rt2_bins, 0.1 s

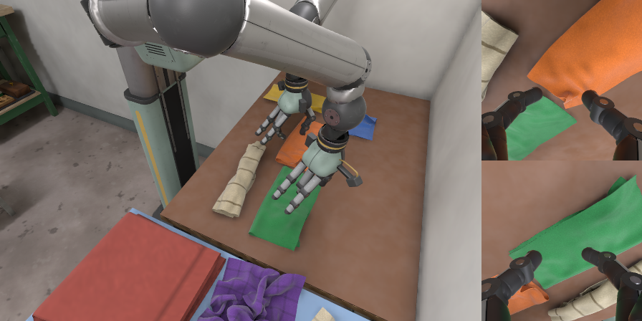R 512 -190 895, -8 2 -100, -48 -88 2, 44, tips 0 -32 145, 23 103 129, 0 30 147, -23 103 129. L 395 -8 891, 7 -2 -100, 73 68 3, 43, tips 0 32 145, 23 -102 130, 0 -29 146, -23 -101 131. Base. Camera 565 -669 1429, -33 63 -70, 89 45 -2

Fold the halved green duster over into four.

0 128 128 127 129 128 136 167 128 128 128 128 128 128 128 128 128 128 128 128 128 121 128 125 128 141 165 128 128 128 128 128 128 128 128 128 128 128 128 128 128 128
